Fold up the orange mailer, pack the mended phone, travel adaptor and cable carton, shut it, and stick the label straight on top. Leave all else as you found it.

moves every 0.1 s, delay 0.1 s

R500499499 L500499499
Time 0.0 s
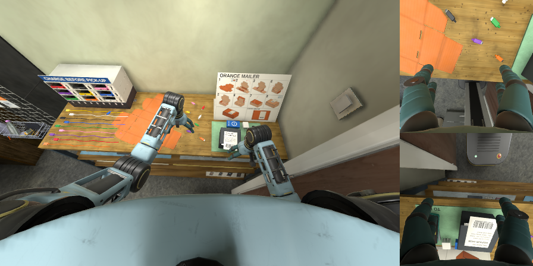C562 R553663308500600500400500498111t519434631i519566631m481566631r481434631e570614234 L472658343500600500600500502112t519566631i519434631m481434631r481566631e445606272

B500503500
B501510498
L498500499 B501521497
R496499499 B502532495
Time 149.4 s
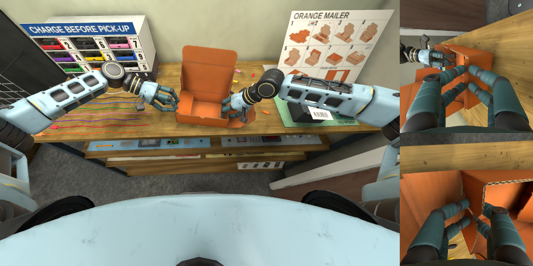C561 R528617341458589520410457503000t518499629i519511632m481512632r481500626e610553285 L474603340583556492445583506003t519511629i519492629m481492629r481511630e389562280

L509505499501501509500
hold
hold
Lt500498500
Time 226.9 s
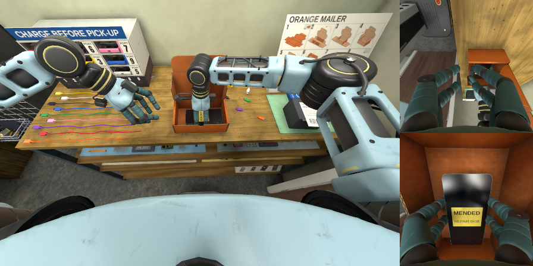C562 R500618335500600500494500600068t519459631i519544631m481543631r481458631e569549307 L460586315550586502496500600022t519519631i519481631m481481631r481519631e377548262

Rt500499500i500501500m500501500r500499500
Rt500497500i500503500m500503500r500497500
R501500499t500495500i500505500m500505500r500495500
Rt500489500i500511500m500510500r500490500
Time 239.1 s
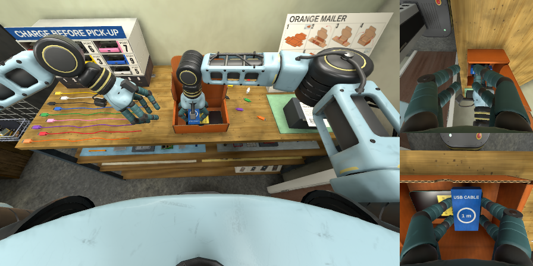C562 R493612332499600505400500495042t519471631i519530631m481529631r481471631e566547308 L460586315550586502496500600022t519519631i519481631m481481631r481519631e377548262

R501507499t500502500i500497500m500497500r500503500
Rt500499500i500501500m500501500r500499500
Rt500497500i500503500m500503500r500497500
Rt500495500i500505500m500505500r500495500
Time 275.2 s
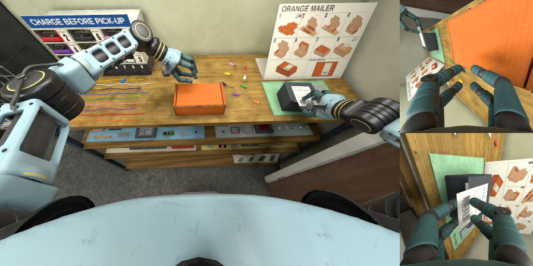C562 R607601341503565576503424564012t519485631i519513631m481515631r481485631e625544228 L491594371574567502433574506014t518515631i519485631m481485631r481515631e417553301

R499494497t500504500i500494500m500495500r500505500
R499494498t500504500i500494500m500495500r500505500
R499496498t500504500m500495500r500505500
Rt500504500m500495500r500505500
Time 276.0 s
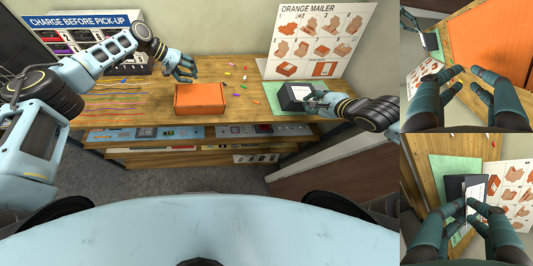C562 R607599340503564576503424564000t519493632i519507632m481508632r481493632e625543227 L491594371574567502433574506014t518515631i519485631m481485631r481515631e417553301

R499472510
R499470512i500489495
R500469513
R500468513
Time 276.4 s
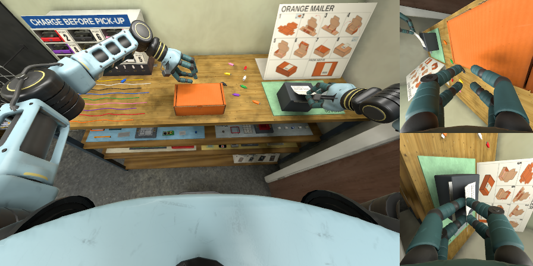C562 R607591344503565576503424564000t519493631i519505631m481506631r481494631e625543228 L491594371574567502433574506014t518515631i519485631m481485631r481515631e417553301

R497464514
R491461514
R472467512502500499500
R452478510503499499500
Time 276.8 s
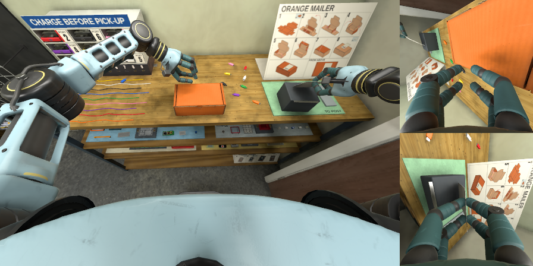C562 R606580348503565576503424565000t519493631i519505631m481506631r481494631e626543233 L491594371574567502433574506014t518515631i519485631m481485631r481515631e416553301

R436490507504499499500
R429498504505498500500
R428502502505498500500
R427503501505498500500
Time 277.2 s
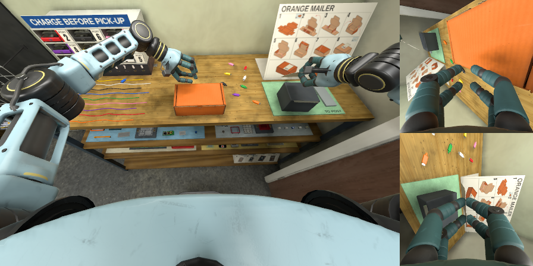C562 R589575352503562578501422562000t519493631i519505631m481506631r481494631e626545243 L491594371574567502433574506014t518515631i519485631m481485631r481515631e417553301

R427504501504498500500e490510555
R427504501504498501500e484510559
R427504502504498500500e477510563
R428504501504498500500e470510564
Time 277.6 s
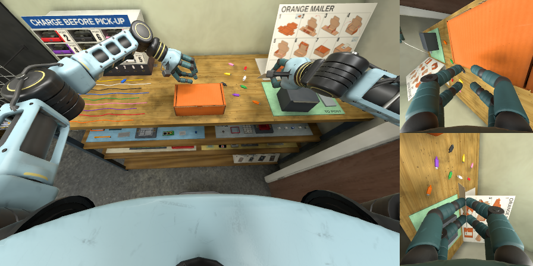C562 R564577352501558581500419558000t519493631i519505631m481506631r481494631e623549260 L491594371574567502433574506014t518515631i519485631m481485631r481515631e417553301

R428503501504498500500
R428504501505498500500
R428505501505498500500
R428507500504498501500
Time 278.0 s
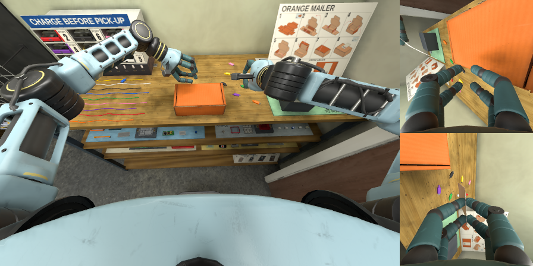C562 R540578353500554584499416554000t519493631i519505631m481506631r481494631e612552281 L491594371574567502433574506014t518515631i519485631m481485631r481515631e417553301

R428510498504498501500e444514545
R430514497504497501500e442511538
R440515496504497500500
R453513496504498500500
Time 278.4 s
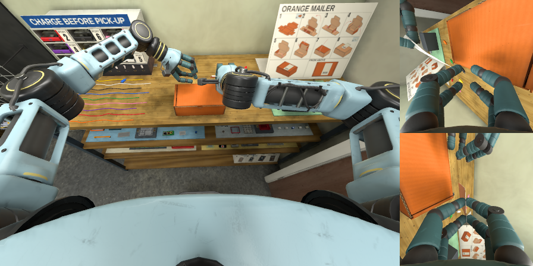C562 R516581354498550586499414550000t519493631i519505631m481506631r481494631e593557297 L491594371574567502433574506014t518515631i519485631m481485631r481515631e417553301

R471508497503498500500
hold
hold
hold
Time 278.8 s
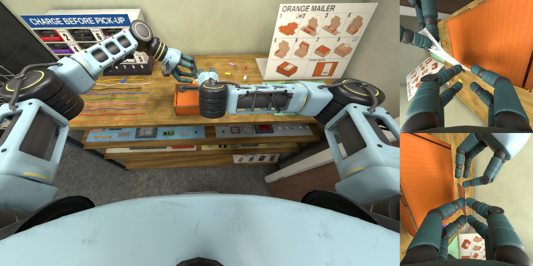C562 R504584353496547588498412547000t519493631i519505631m481506631r481494631e583559302 L491594371574567502433574506014t518515631i519485631m481485631r481515631e417553301

hold
hold
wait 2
R501500499 L501499498
R502500499
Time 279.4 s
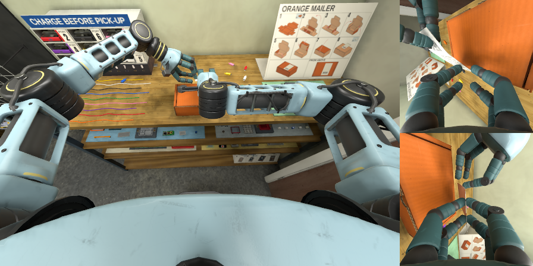C562 R504585353496547588497412547000t519493631i519505631m481506631r481494631e583560302 L491594371574567502433574506014t518515631i519485631m481485631r481515631e417553301

hold
hold
hold
R500508499
R500516498
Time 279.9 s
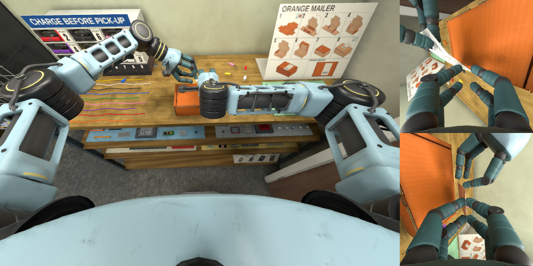C562 R504585353496547588497412547000t519493631i519505631m481506631r481494631e583560302 L491594371574567502433574506014t518515631i519485631m481485631r481515631e417553301

R500522493
R501522488
R501522485496500500500
R501522485493500500500e500506498
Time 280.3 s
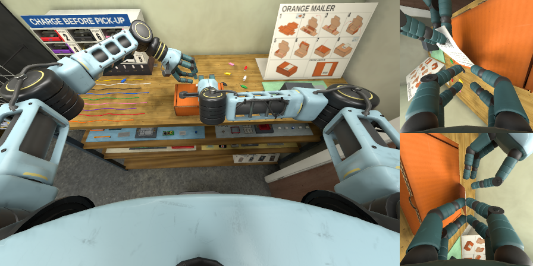C562 R504591351496547588497412547000t519493631i519505631m481506631r481494631e583563301 L491594371574567502433574506014t518515631i519485631m481485631r481515631e417553301

R500523488493500500500
R500524490
R500518493
hold
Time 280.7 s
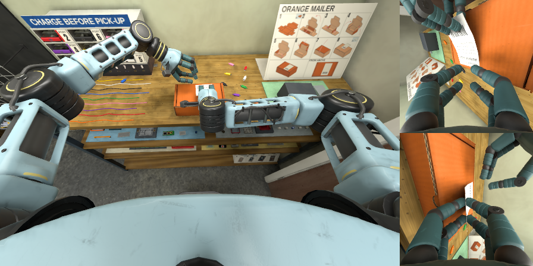C562 R504599347496553585497415553000t519493631i519505631m481506631r481494631e583566300 L491594371574567502433574506014t518515631i519485631m481485631r481515631e417553301

hold
hold
hold
R499499498500502500500
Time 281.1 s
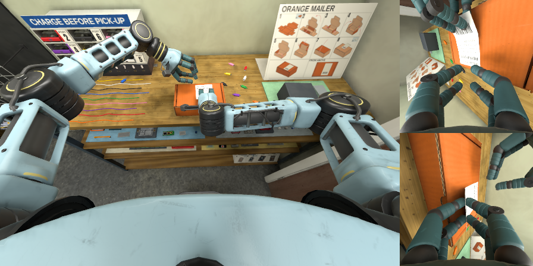C562 R504602347496553585497415553000t519493631i519505631m481506631r481494631e583567300 L491594371574567502433574506014t518515631i519485631m481485631r481515631e417553301

R498499498500504500500
R497499498
R498499499
hold
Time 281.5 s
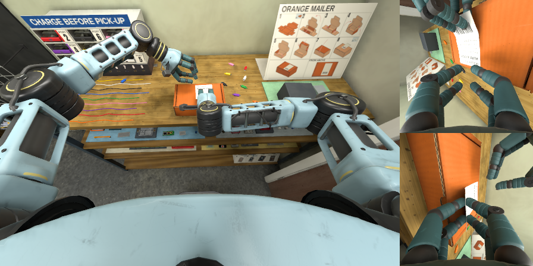C562 R504601346498553585499415553000t519493631i519505631m481506631r481494631e581567301 L491594371574567502433574506014t518515631i519485631m481485631r481515631e417553301

hold
L517504500
Ri500491496 L534508500500501500500
L548511501
